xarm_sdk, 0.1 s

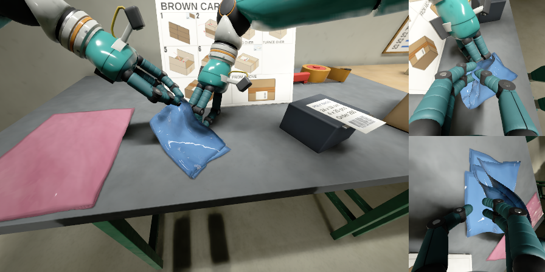R 480 -39 23, -33 33 -88, -62 63 47, 17, tips 0 -16 144, 12 17 146, -12 18 146. L 477 20 100, 0 -74 -67, -100 0 0, 0, tips 0 4 146, 12 -8 147, -12 -7 147. Base. Head -7 40. Camera 192 -10 235, 76 -9 -65, -12 -99 0
right.set_servo_cartesian([480.2, -38.9, 23.4, 152.1, 0.2, -135.2])
right.set_gripper_position(112)
right.move_thumb(0.0, -16.0, 144.3)
right.move_index(11.5, 17.5, 146.4)
right.move_middle(-11.5, 17.8, 146.3)
left.set_servo_cartesian([476.7, 19.5, 100.2, -179.9, -47.6, -89.9])
left.set_gripper_position(0)
left.move_thumb(0.0, 3.8, 146.2)
left.move_index(11.5, -8.1, 147.0)
left.move_middle(-11.5, -7.3, 147.2)
base.move(0.0, 0.0, 0.0)
head.move(-7.1, 40.4)

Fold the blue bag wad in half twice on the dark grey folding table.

right.set_servo_cartesian([479.9, -39.5, 21.2, 152.1, 0.2, -135.0])
right.set_gripper_position(154)
right.move_thumb(0.0, -21.6, 146.3)
right.move_index(11.5, 17.9, 146.5)
right.move_middle(-11.5, 18.3, 146.1)
left.set_servo_cartesian([477.0, 19.6, 100.5, -179.9, -47.6, -89.9])
left.move_thumb(0.0, -24.0, 128.3)
left.move_index(11.5, 13.9, 135.7)
left.move_middle(-11.5, 15.4, 135.2)
head.move(-7.0, 40.3)
